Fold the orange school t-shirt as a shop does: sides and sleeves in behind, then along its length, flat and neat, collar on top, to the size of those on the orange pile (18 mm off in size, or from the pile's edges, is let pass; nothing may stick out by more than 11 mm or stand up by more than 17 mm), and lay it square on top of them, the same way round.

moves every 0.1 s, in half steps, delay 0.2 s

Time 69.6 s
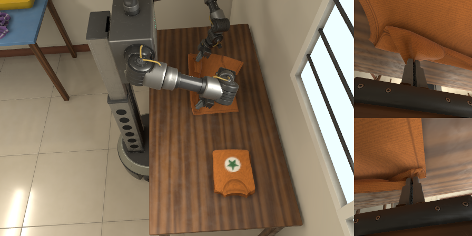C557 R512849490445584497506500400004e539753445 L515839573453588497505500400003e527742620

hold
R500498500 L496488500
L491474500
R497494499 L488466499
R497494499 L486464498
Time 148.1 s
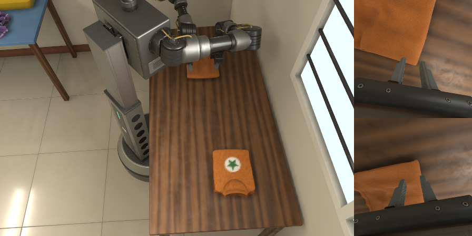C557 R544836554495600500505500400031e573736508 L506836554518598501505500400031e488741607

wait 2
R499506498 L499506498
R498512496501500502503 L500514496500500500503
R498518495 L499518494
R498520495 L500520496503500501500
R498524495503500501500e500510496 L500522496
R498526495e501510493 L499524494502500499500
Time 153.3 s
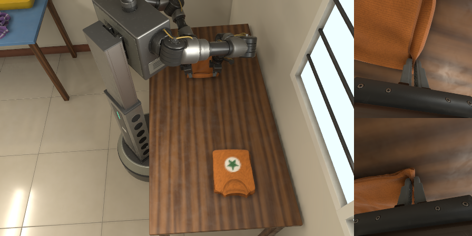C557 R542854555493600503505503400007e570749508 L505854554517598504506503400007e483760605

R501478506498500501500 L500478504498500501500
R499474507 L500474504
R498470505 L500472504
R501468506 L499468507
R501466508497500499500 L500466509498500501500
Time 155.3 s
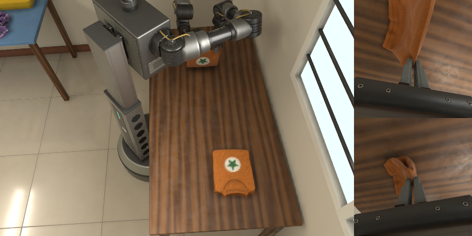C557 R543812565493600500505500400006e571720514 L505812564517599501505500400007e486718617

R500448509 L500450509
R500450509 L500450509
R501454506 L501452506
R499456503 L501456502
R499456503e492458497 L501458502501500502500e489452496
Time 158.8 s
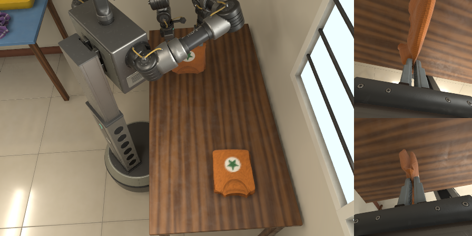C557 R519783549493600500505500400006e544694494 L482783548516599501505500400007e455689600

B456500500
B468500500
B481500500
B494500499
B500500496
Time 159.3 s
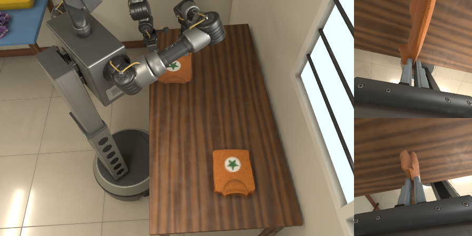C557 R498783531494600500505500400006e524694478 L460783530517599501505501400007e435689583

B501500491
B500500484
B500500478
R498496495 B500500473
L501500497 B500500468
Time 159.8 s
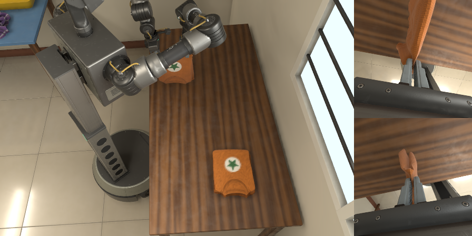C557 R500784529493600499503500400006e523694473 L462783529516599500502500400007e437689581

B500500463
B500500457
R499500498 B500500452
B500500448
R498498496 B500500443
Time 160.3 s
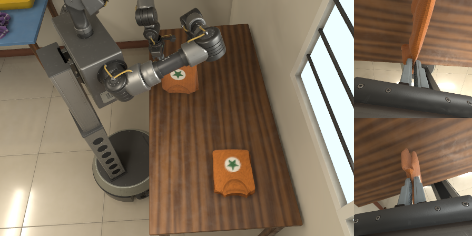C557 R506783511493600501488500401006e521694455 L469783517516599498488500401006e449689573

L499498498 B500500439
B500500436
R500500500 B500500431
B500500428
R498498496500502500500 B500500426
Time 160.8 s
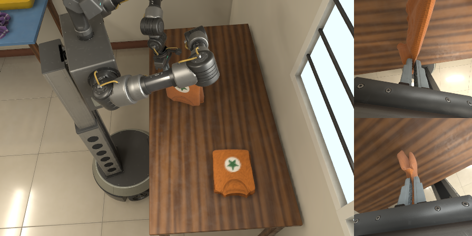C557 R510783483493600502466500406006e513694426 L475783496515599495466500406006e469689557

B500500423
B500500420
B500500418
B500500417
L497500499 B500500415
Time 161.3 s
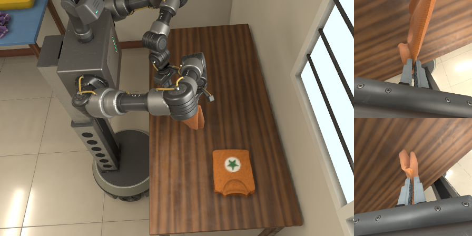C557 R506783446494600504440500420006e493694392 L477783469513599491440500420006e488689530

R497500499500500500506 B500500415
B500500414
B500500414
B500500413
B500500414
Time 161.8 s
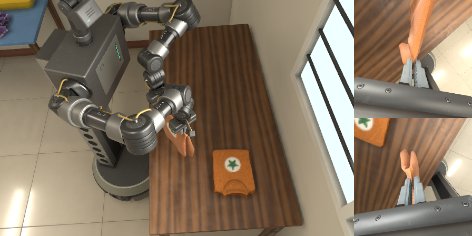C557 R489783409496600506418500443006e460694362 L469783441509599487418500443006e498689494

B500500415
B500500417
B500500419
R501498502 B500500421
B500500425
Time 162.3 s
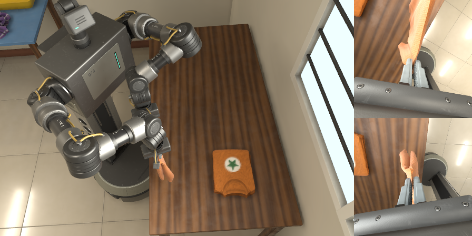C557 R462783379498600507404500472006e419694344 L453783416505599485404500472006e498689457

B500500426
B500500429
B500500433
B500500437
B500500442
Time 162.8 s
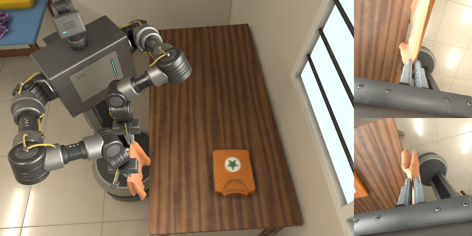C557 R432783362500600507400500500006e380694340 L433783399500599484400500499006e487689426

B500500445
B500500449
R503500501 L503500501 B500500454
B500500461
B500500466
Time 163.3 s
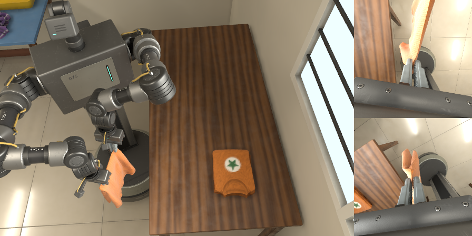C557 R407783355501600507402500521006e350694344 L415783391497599484402500520006e474689405

B500500471
B500500476
L501498502 B500500482
R503498501 L503498501 B500500487
B500500493
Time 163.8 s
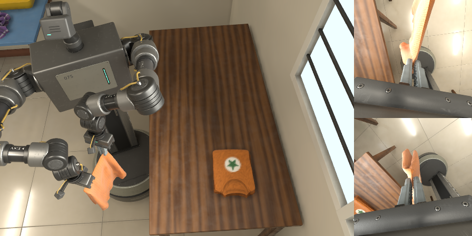C557 R393783353502600507405500531006e334694349 L406783388495599485405500531006e464689395

B501500500
B505500508
B511500518
B517501529
L505502496 B523501538
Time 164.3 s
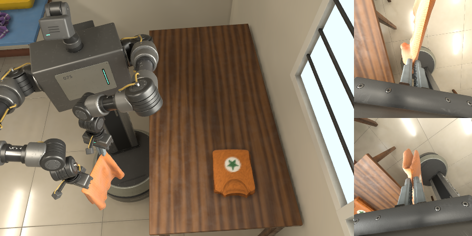C557 R393783352502600506405500532006e333694349 L406783387495599484405501532006e463689393

R507502497 B529501546
R505502498500498500500 B534502553
L503500501 B538502562
R503500501 L503500501501498502500 B541503567
L503500501 B545503572
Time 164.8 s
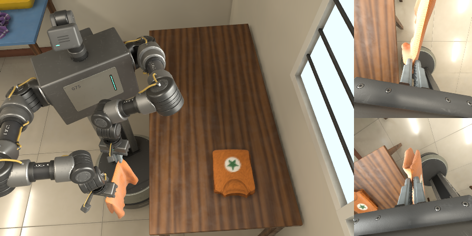C557 R417783342501600507401500517006e358694330 L424783379498599484402500517006e481689393

B548503575
B549504578
R504500500 B549504580
B550504580
B549504578
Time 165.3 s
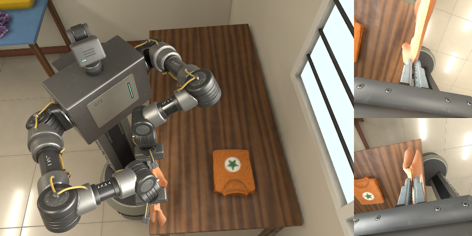C557 R463783334499600507401500489006e410694307 L460783371501599484401500489006e511689401

L502500504 B547504574
B546503572
B542503566
B537503561
R496498502 B533502554
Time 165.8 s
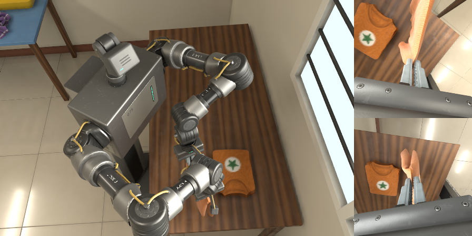C557 R518783341497600507409500459006e471694298 L503783375506599485409499458006e540689418

B529502545
L496498500 B524502537
R495498498 B518501527
B511501517
R494498496 L495498498 B505501509
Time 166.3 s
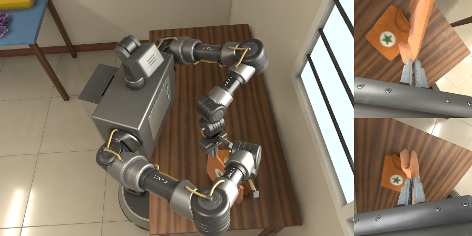C557 R547783353496600506418500443006e511694303 L526783384509599487418499443006e556689433

hold
hold
hold
hold
hold
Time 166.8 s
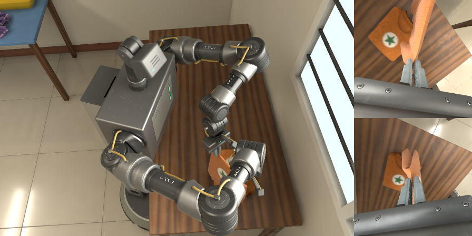C557 R549783353496600506419500441006e517694303 L528783384509599487419500441006e558689435

hold
hold
hold
B500500500
hold
